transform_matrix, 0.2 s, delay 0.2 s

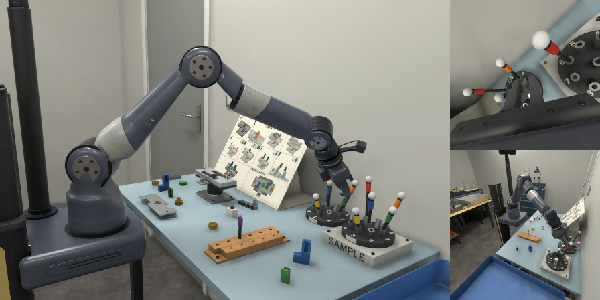R 687 -278 117, 60 4 -80, -33 -89 -30, 17. Base. Camera -155 -959 480, 52 82 -24, 85 -53 2
matrix: 0.728 -0.334 0.599 0.687 -0.447 -0.893 0.045 -0.278 0.520 -0.300 -0.799 0.117; gripper: 0.017
base: 0.000 0.000 0.000

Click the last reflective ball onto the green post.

matrix: 0.725 -0.330 0.605 0.697 -0.453 -0.889 0.058 -0.280 0.519 -0.317 -0.794 0.114; gripper: 0.000
